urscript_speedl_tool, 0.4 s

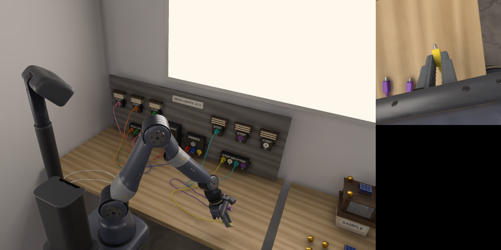R 218 974 869, 45 88 -16, -35 1 -94, 12. Base. Camera 1037, 2 49 87, 100 -4 0

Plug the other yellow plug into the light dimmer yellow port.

speedl(in_tool([0.028, -0.135, -0.235, 0.25, 0.00, -0.45]), a=5)
rq_move(255)
set_base([0.000, 0.000, 0.000])
